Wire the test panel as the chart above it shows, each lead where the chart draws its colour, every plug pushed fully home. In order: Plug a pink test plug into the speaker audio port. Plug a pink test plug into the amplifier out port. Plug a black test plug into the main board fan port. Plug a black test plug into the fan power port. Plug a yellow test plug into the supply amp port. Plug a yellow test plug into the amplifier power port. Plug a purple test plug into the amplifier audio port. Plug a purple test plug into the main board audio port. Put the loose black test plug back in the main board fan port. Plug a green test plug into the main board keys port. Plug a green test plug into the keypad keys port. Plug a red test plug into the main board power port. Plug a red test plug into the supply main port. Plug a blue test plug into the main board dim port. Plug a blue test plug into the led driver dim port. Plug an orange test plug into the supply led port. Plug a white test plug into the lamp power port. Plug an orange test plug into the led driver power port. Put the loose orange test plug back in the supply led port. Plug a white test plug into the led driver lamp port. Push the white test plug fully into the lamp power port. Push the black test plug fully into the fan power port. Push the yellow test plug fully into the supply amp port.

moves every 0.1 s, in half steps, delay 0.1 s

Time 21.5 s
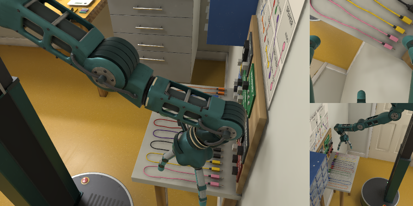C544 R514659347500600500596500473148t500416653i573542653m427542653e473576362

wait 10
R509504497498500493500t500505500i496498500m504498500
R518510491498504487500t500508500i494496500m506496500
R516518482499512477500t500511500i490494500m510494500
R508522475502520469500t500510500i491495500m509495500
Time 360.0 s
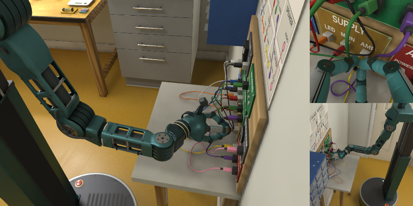C544 R546666390591538518506531405003t500487652i502501647m488507652e433638382

R515500498t500514493i493496496m517490490
R519500496i492496495m518490489
R521502497t500514493
hold
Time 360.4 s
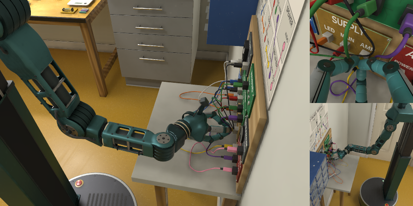C544 R547666390591538518506532405002t500488652i501501647m489507652e434638381

R518504497
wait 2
R515504498
R513504499
R510502499t500510495i498499499m513493493
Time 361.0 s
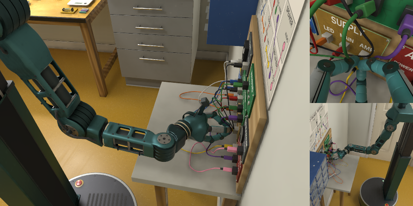C544 R547666390591538518506532405002t500488652i501501646m489507652e434638381

R504502500t500502499i506504504m504498498
R496498500t500494500i514508505m496503500
R485492498t500496501i513507506m497502501
R469484497t500493500i512507503m494503500
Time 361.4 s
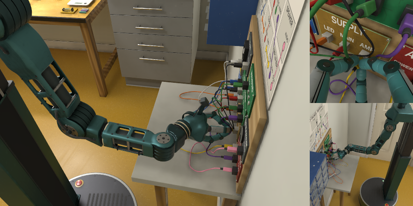C544 R546665390591538518505531405014t500483652i511506651m486508652e432638382

R453478496t500496501i507504502
R442480501t500498500i504502500m497501500
R438484508i501501500
R437488514
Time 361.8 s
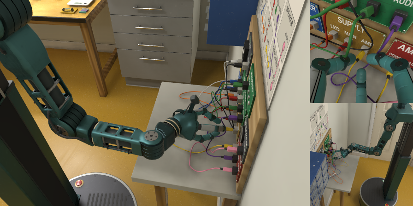C544 R536662390591538518505531405024t500480653i517510652m482510652e421641385

R434488518
R431484520
R428476521
R428466523
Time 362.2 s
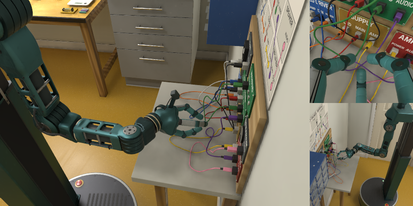C544 R521658394591538518505531405024t500480653i517510652m482510652e406641390

R432456528
R445446531
R457442530
R472452525
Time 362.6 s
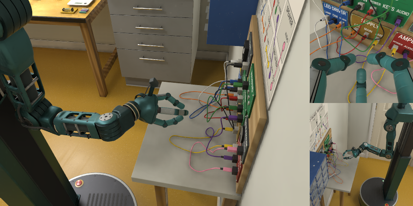C544 R508648400591538517505531405024t500480653i517510652m482510652e393639394

R483468515
R493484507
hold
hold
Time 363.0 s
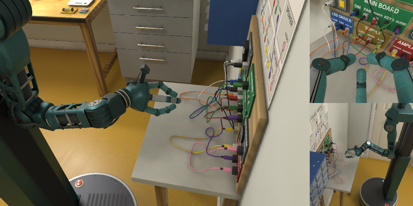C544 R505642403591538518505531405024t500480653i517510652m482510652e391639394

R500500500
hold
hold
hold
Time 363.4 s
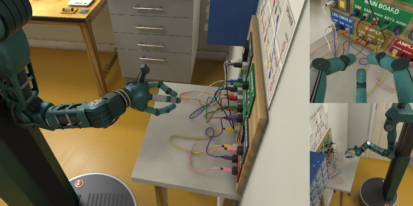C544 R505642403591538518505531405024t500480653i517510652m482510652e391639394

hold
hold
hold
hold
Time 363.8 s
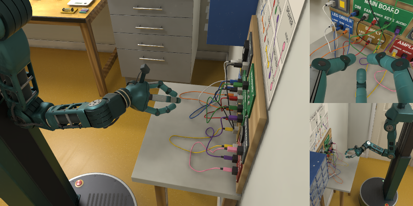C544 R505642403591538518505531405024t500480653i517510652m482510652e391639394

hold
hold
hold
hold
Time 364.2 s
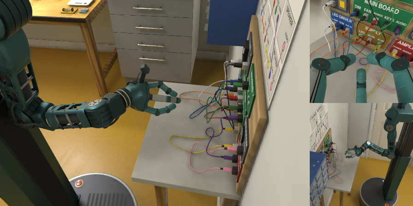C544 R505642403591538518505531405024t500480653i517510652m482510652e391639394

done
